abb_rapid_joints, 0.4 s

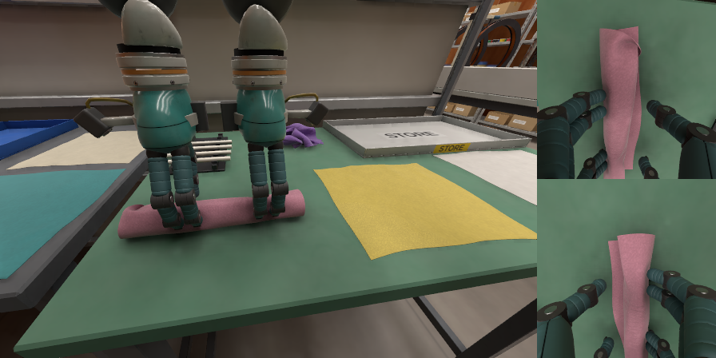R joints 102 38 -98 96 99 -67 -108, 432 -40 29, -3 0 -100, -100 -6 3, 50, tips 0 -34 145, 12 33 147, -12 33 147. L joints 95 43 -90 100 -87 73 79, 426 65 31, -3 0 -100, 100 6 -3, 50, tips 0 34 145, 12 -33 147, -12 -33 147. Torso joints 483. Base. Head -9 31. Camera 197 -13 201, 84 -13 -52, -15 -99 0
T_ROB_R: MoveAbsJ [101.8,37.7,-97.6,95.7,98.8,-67.3,-107.8], vmax, fine, tool0;
T_ROB_R: g_MoveTo 49.9;
T_ROB_R: Set_thumb [0.0,-33.9,145.4];
T_ROB_R: Set_index [11.5,33.1,146.5];
T_ROB_R: Set_middle [-11.5,33.0,146.7];
T_ROB_L: MoveAbsJ [95.3,42.5,-90.1,99.7,-86.6,73.1,78.9], vmax, fine, tool0;
T_ROB_L: g_MoveTo 49.9;
T_ROB_L: Set_thumb [0.0,34.0,145.1];
T_ROB_L: Set_index [11.5,-33.1,146.8];
T_ROB_L: Set_middle [-11.5,-32.9,146.8];
Set_torso [482.6];
Set_base [0.0,0.0,0.0];
Set_head [-8.5,31.4];

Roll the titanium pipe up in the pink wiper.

T_ROB_R: MoveAbsJ [102.2,37.7,-97.3,95.0,98.2,-67.3,-108.1], vmax, fine, tool0;
T_ROB_R: Set_thumb [0.0,-34.2,145.4];
T_ROB_R: Set_index [11.5,33.3,146.5];
T_ROB_R: Set_middle [-11.5,32.9,146.8];
T_ROB_L: MoveAbsJ [95.9,42.5,-89.9,98.7,-86.8,73.5,78.3], vmax, fine, tool0;
T_ROB_L: g_MoveTo 50.3;
T_ROB_L: Set_thumb [0.0,34.3,145.2];
T_ROB_L: Set_index [11.5,-32.6,146.8];
Set_base [-0.1,-0.1,0.0];
